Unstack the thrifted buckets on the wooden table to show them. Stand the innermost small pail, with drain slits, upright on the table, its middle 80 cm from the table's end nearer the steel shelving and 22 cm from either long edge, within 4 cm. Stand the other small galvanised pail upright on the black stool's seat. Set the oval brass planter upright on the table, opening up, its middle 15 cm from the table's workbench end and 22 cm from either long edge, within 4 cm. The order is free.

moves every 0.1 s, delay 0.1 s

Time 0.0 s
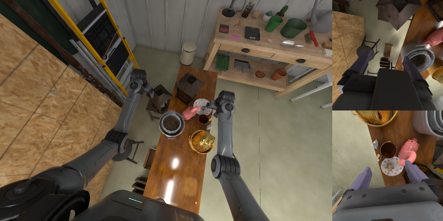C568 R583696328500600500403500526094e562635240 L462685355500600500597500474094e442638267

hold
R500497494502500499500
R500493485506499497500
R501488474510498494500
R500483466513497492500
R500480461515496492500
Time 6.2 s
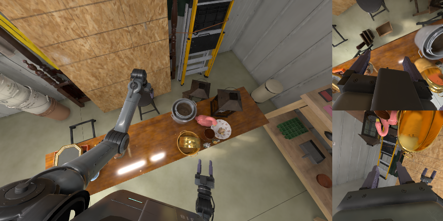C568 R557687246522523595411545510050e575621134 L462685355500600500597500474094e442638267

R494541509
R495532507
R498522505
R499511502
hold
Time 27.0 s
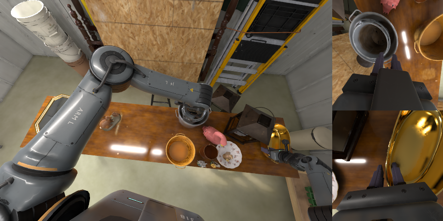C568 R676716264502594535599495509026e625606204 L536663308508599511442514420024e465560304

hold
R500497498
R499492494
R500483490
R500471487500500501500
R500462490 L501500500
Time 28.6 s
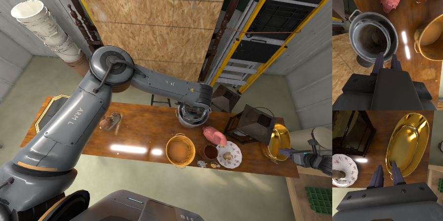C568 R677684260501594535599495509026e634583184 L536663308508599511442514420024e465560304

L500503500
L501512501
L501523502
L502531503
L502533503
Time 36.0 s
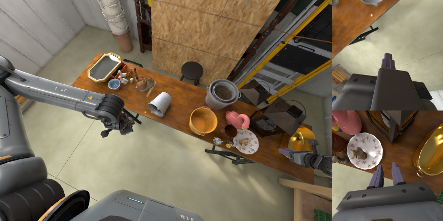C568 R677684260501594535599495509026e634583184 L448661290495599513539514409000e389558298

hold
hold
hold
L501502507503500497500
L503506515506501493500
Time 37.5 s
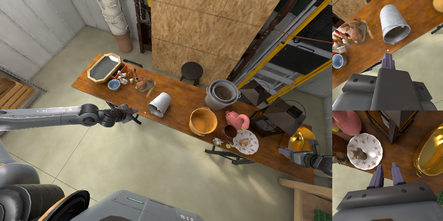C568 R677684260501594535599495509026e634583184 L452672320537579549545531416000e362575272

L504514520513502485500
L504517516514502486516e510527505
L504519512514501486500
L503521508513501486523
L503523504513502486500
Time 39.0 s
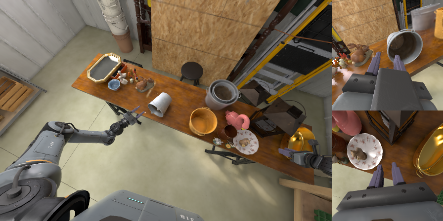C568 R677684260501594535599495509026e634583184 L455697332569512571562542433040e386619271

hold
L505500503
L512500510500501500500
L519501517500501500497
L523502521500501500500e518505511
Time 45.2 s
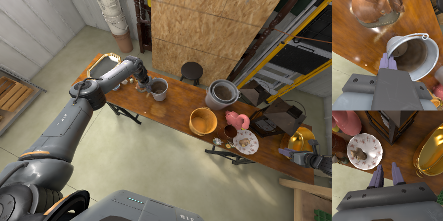C568 R677684260501594535599495509026e634583184 L468692372513599511597485521005e427595304

hold
hold
L500499500500500499523
L500500500500500500500
hold
hold
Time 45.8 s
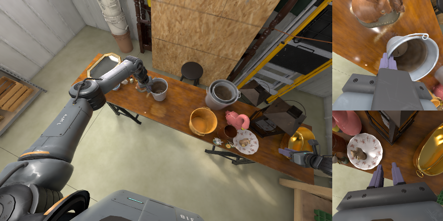C568 R677684260501594535599495509026e634583184 L468692372513599511597485521005e427595304

hold
hold
hold
L499494499501500501500
L498485498501500501497
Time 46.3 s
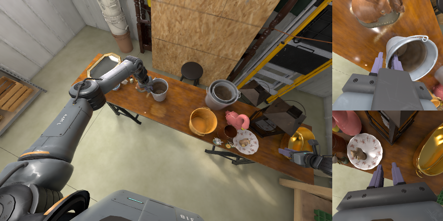C568 R677684260501594535599495509026e634583184 L468692372512599511597485521028e427595304

L494473496
L490463494
L486466492
L485479490499500500493
L489490492
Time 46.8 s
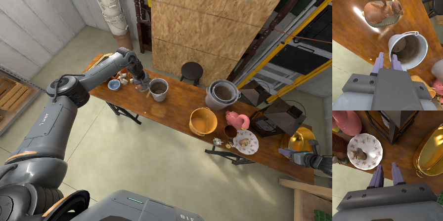C568 R677684260501593535599495509026e634583184 L463676369512599512597486521019e413590304

hold
hold
hold
hold
L501500499501501500500
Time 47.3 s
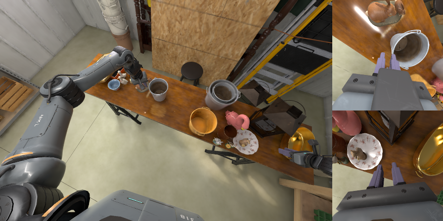C568 R677684260501594535599495509026e634583184 L461675367512599512597486521018e409589303

L509497497502506501500
L522494493503514502500e506492504
L537490488505523502500e510486507
L546488480506532504500e513485507
L550488470507539506500e517484508
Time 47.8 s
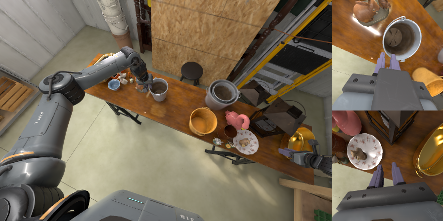C568 R677684260501594535599495509026e634583184 L473671363512598515599488493018e411586305

L551489460507544507500e519480508
L546492451507547508500e518477507
L536496444506549509500e517475506
L523500440505548510500e517475505
L509502441504545511500e516473504
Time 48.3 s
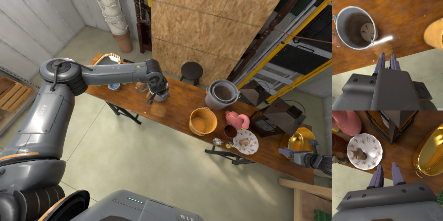C568 R677684260501594535599495509026e634583184 L497667337512598517557507418018e421574309

L498504444502541511500e516475503
L490505452500535510500e513479501
L486505461500528509500e509483500
L487503472499521507500e509487500
L490502483499512504500e506492500
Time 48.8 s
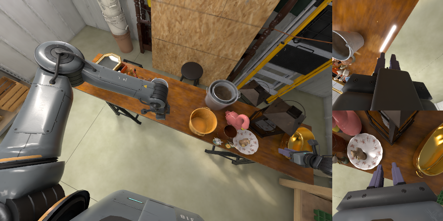C568 R677685260501594535599495509026e634583184 L493670310504599515490515402018e429562310

L495501493500505502500
hold
hold
hold
B501500499
B506501492
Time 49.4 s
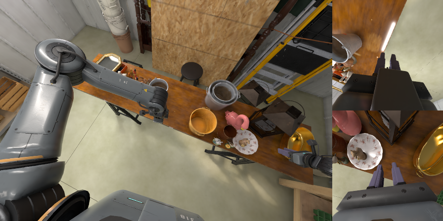C568 R677685260501594535599495509026e634584185 L492671307502599514482514403018e430561310

B515503480
L501499502 B524505468
B533506457
B540507447
B546508439
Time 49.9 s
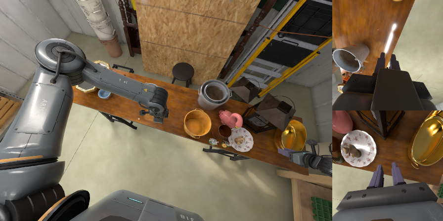C568 R676685260501594535599495509026e634583185 L492671307502599514483514403018e428561307

B551509433
B554509428
B556509425
B556508425
B555508427
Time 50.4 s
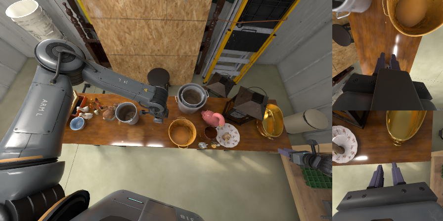C568 R677685260501593535599495509026e634583186 L492671307502599514483514403018e427561305

B552508431
B548508437
B542507444
B535506453
B527505463
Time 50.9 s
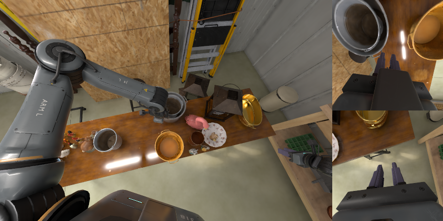C568 R677685260501593536599495509026e634584185 L492671308502599514483514403018e428561307

B519504475
B510502487
hold
hold
hold
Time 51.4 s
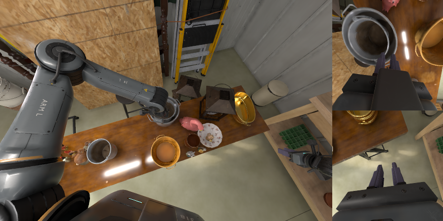C568 R677685260501593535599495509026e634584185 L492671307502599514483514403018e430561310

hold
hold
hold
L502510501
L504520503500501500500
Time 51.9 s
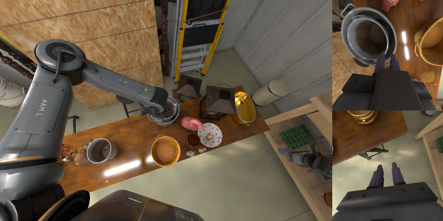C568 R677685260501594535599495509026e634584185 L492671308502599514483514403018e430561310

L505527503
L504530504
L502525504
L501519503
L501515502e504506500
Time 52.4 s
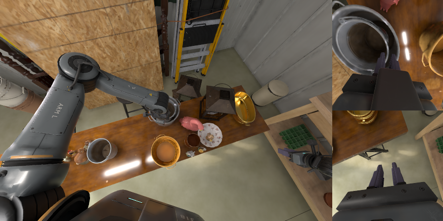C568 R677685260501594535599495509026e634583185 L494685310502599514482514403018e434570310

L501513501
L500507501
hold
hold
L500499500500500500483
hold
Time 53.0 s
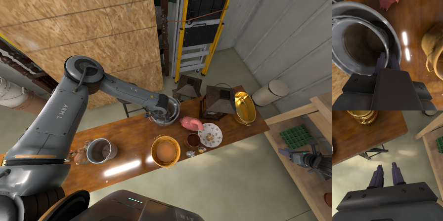C568 R677685260501594535599495509026e634583184 L494689310502599514482514403018e436573310

L500500500
hold
hold
hold
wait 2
L500489500
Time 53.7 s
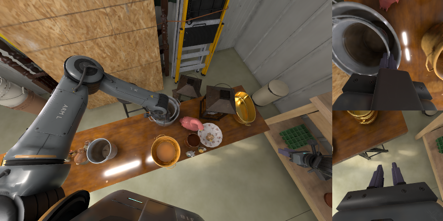C568 R677685260501594535599495509026e634583184 L494689310502599514482514403005e436573310

L500477500500500499500
L501465502500500499500
L500456501e493471501
L500451500e493465499
L501449501
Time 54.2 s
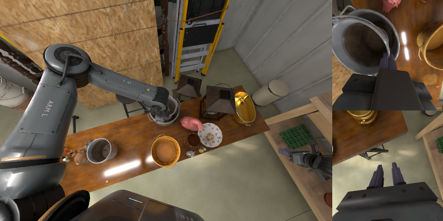C568 R677685260501594535599495509026e634583185 L494672310503599513482513403005e432564310

L500449501
L499450499
L492456492
L483466483e479477494
L474481475e477484494
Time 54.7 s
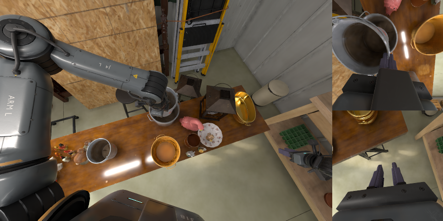C568 R677684260501594535599495509026e634583184 L491646308503599513482513403005e425546308

L471495472e477494495
L476501476e482499496
L483500483
L492499492
hold
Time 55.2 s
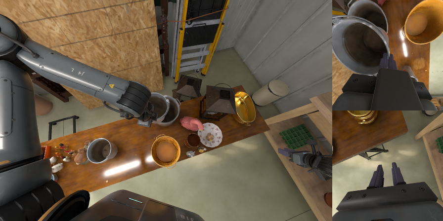C568 R677685260501594535599495509026e634583185 L479644295503599513482513403005e414543305

hold
hold
B501504498
B502511494
B504519490
L498499501501500500500 B506526486
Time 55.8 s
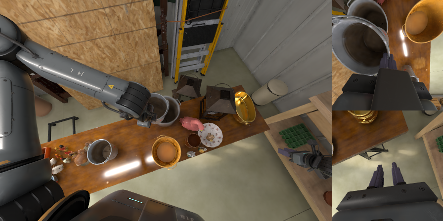C568 R677685260501594535599495509026e635583185 L479644295503599513482513403005e414543304

B509534481
B510540477
B512546474
B513552472
B514556469
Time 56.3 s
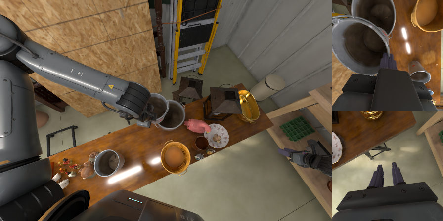C569 R677685260501594535599495509026e637583185 L479644295503599513482513403005e415543303

B516559467
B517563465
B517565464
B517566463
B518567463
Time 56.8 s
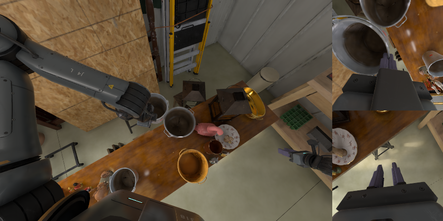C568 R676685260501593535599495509026e638583185 L478644295503599513482513403005e416543302

B518566463
B517565464
B516562465
B516559467
B515555469
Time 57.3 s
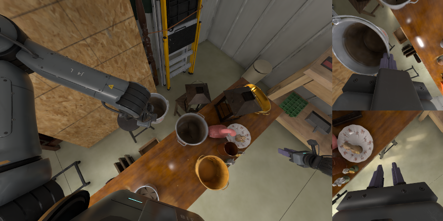C568 R676685260501593535599495509026e634583184 L478644295503599513482513403005e414543305

B513550472
B511545475
B510539479
B508533482
B506526486
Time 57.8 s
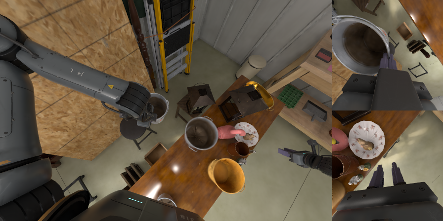C568 R676685260501593535599495509026e636583185 L478644295503599513482513403005e415543304

B504518490
B503510494
hold
hold
hold
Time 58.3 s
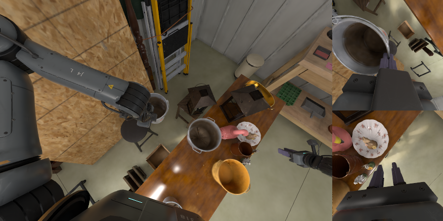C568 R677685260501593535599495509026e634583184 L479644295503599513482514403005e414543305

hold
hold
hold
hold
L492508502501497500500
L484517504501494500500
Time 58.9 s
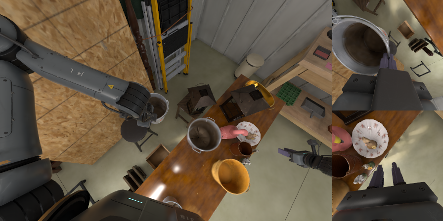C568 R677685260501594535599495509026e634583185 L479644295503599513482514403005e414543305

L476526506500491500500
L471533508500488500500
L468536509500487500500
L467536509501486500500
L468537509501486500500e472531491
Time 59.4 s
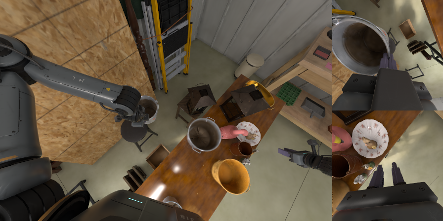C568 R677685260501594535599495509026e634583185 L465659299500599513500513401005e403554304

L469538508500487500500
L470540508500487500500e476530487
L472540508501486500500e480532486
L475541506501486500500
L477543506501486501500
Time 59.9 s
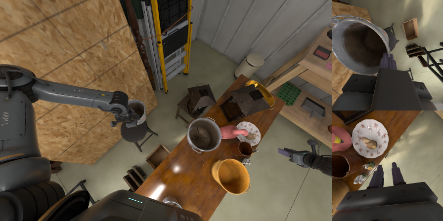C568 R677685260501594535599495509026e634583184 L448681303497599513526513404005e388571298

L480545506501486501500
L483545505501487500500e498529492
L484546503501487500500e501530492
L486547503501486500500
L489547504501487500500
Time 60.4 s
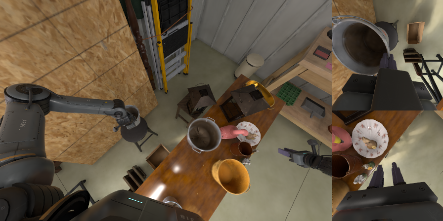C568 R677685260501594535599495509026e634583184 L438704306493599512548514413005e387587294

L490547503501487500500
L490547502501487500500
L490547502500487500500e520530496
L491547502500488500500e524530496
L492547503501489501500
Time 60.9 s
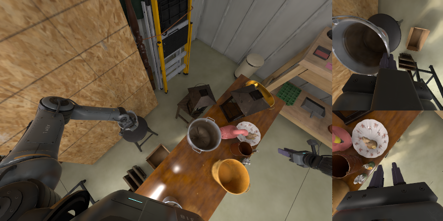C568 R677685260501594535599495509026e634583185 L431735307491599509571513430005e395603291

L494546501501493501500
L497544500501496501500
L499537501
L500529501
L499521501
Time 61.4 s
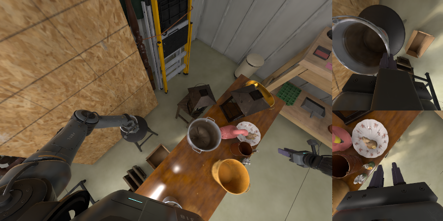C568 R677685260501594535599495509026e634583185 L429760308490599508579513440005e410622284

L499516501
L499514501
L500512501
L500506501
hold
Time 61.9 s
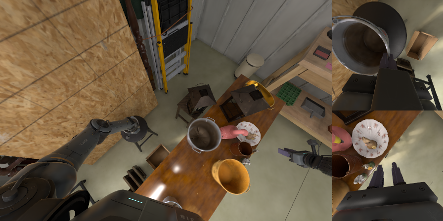C568 R677685260501594535599495509026e634583185 L429770308489599508578514440005e421631277

hold
hold
L500499500501500500500
hold
L500499500500500500500
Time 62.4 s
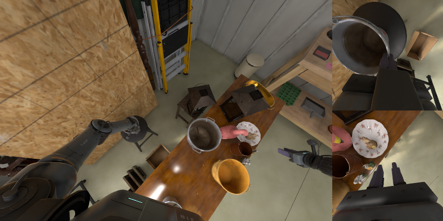C568 R677685260501594535599495509026e634583185 L429770308490599509579514440005e420631277

hold
hold
L500500501500500501519
hold
hold
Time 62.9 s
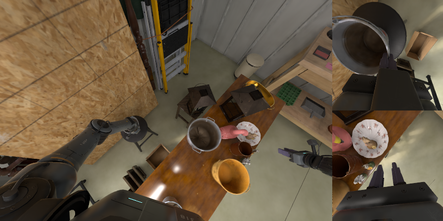C568 R677685260501594535599495509026e634583185 L429770308490599508579513440005e421631277

L500500500
hold
hold
L500498500
L500490499
